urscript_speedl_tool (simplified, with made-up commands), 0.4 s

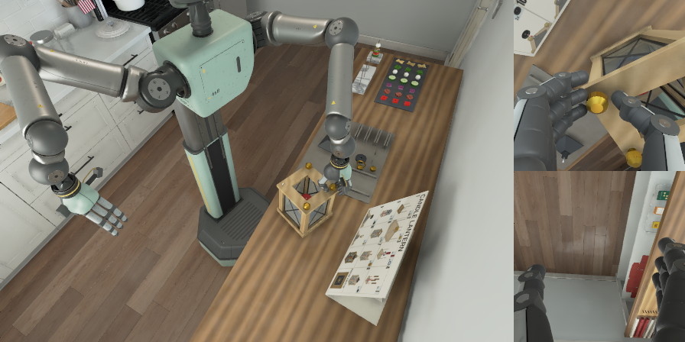R -505 765 431, 0 100 0, 94 -1 -33, 126, tips 0 -75 145, 23 74 147, 0 74 147, -23 74 147. L 227 967 642, 1 100 0, -100 1 -8, 27, tips 0 23 145, 23 -21 147, 0 -22 147, -23 -21 146. Base. Camera 1188, -5 80 60, 100 6 0

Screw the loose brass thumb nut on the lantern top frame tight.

right: speedl(in_tool([0.001, 0.001, 0.000, 0.00, 0.00, 0.00]), a=5)
right: rq_move(0)
right: set_thumb([0.000, 0.000, 0.000])
right: set_index([0.000, 0.000, 0.000])
right: set_middle([0.000, 0.000, 0.000])
right: set_ring([0.000, 0.000, 0.000])
left: speedl(in_tool([-0.002, -0.020, -0.003, -0.01, -0.01, -2.09]), a=5)
left: rq_move(202)
left: set_thumb([0.000, 0.000, 0.000])
left: set_index([0.000, 0.000, 0.000])
left: set_middle([0.000, 0.000, 0.000])
left: set_ring([0.000, 0.000, 0.000])
set_base([0.000, 0.000, 0.000])
